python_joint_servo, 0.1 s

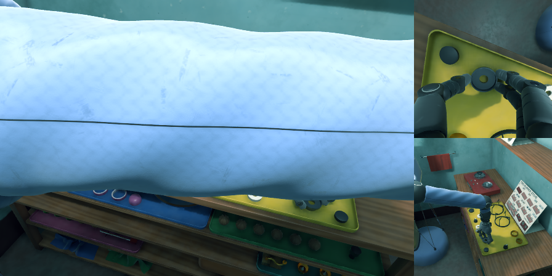R joints 96 74 -121 89 -65 2 -5, 644 -710 34, 0 1 -100, -35 94 1, 49, tips 0 -36 176, 15 35 178, -15 36 178. Torso joints 751. Base. Camera 13 -562 677, 75 24 -61, 33 -94 5
arm.servo_j([1.682, 1.287, -2.117, 1.562, -1.131, 0.036, -0.086])
arm.gripper.move(0.049)
arm.move_thumb(0.000, -0.036, 0.176)
arm.move_index(0.015, 0.035, 0.178)
arm.move_middle(-0.015, 0.036, 0.178)
torso.move(0.751)
base.move(0.000, 0.000, 0.000)

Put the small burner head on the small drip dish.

arm.servo_j([1.701, 1.286, -2.098, 1.592, -1.167, 0.028, -0.059])
arm.gripper.move(0.034)
arm.move_thumb(0.000, -0.027, 0.174)
arm.move_index(0.015, 0.028, 0.176)
arm.move_middle(-0.015, 0.028, 0.177)
